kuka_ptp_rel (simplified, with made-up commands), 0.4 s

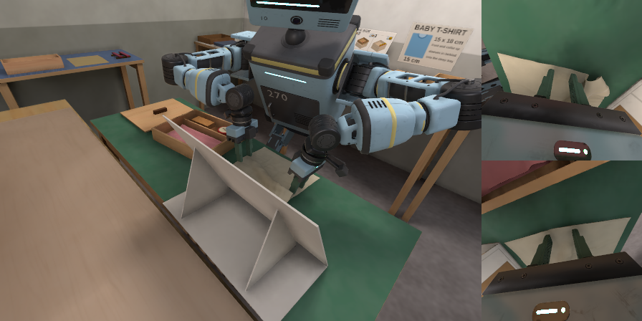R joints 122 20 -94 112 -95 77 8, 423 6 804, 2 17 -99, -100 9 0, 40. L joints 142 53 -119 118 -80 65 -42, 450 225 799, -4 -17 -98, 98 -19 0, 30. Torso joints 309. Base. Camera 1010 393 1286, -67 -46 -58, -59 80 5

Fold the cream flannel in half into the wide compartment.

R: PTP_REL {A1 -1.26, A2 -0.08, A3 -0.97, A4 -0.50, A5 -1.46, A6 -0.87, A7 -0.26}
L: PTP_REL {A1 -1.87, A2 -1.63, A3 0.26, A4 -2.96, A5 -0.09, A6 -0.78, A7 -1.29}
